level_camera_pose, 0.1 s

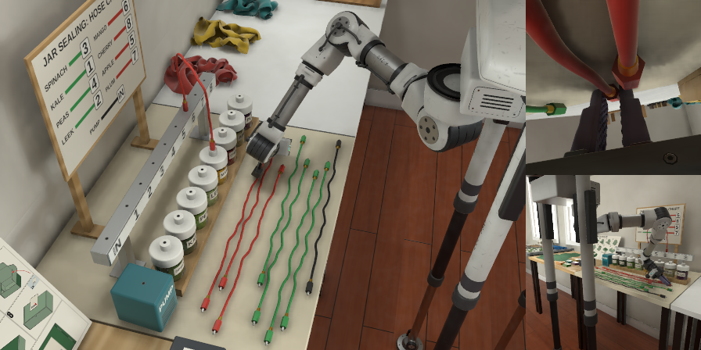R 44 1080 1289, 21 57 79, -97 -1 26, 13. Base. Camera 1896, 0 69 73, 100 0 0
R511770572521557579403499526013 B500500500

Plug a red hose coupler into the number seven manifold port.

R511766572521559578404497528000
